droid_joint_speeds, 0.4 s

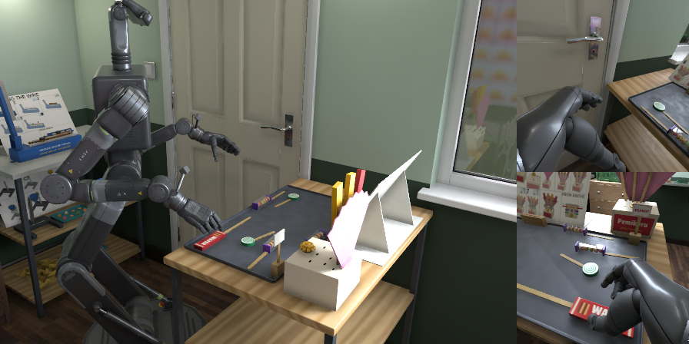R joints -46 0 15 138 11 -43 47, 246 -279 66, 43 38 -82, 69 -73 2, 31, tips 15 15 124, 15 79 126, 6 43 74, -10 40 66, -21 39 59. L joints -20 14 9 132 26 -54 45, 380 224 141, 41 -58 -70, -87 -49 -10, 96, tips 15 12 123, 21 -106 124, 4 -106 125, -13 -107 122, -28 -104 102. Torso joints 381. Base. Camera 60 -1696 789, 22 91 -35, 97 -23 2

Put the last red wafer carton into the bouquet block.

[-0.05, -0.01, -0.04, 0.01, -0.03, 0.04, 0.07, 0.67, 0.000, 0.000, 0.000, 0.000, 0.000, 0.000, 0.000, 0.000, 0.000, 0.000, 0.000, 0.000, 0.000, 0.000, 0.000, 0.00, 0.00, 0.00, 0.00, 0.00, 0.00, 0.00, 0.00, 0.000, 0.000, 0.000, 0.000, 0.000, 0.000, 0.000, 0.000, 0.000, 0.000, 0.000, 0.000, 0.000, 0.000, 0.000, -0.001, 0.000, 0.000, 0.000]
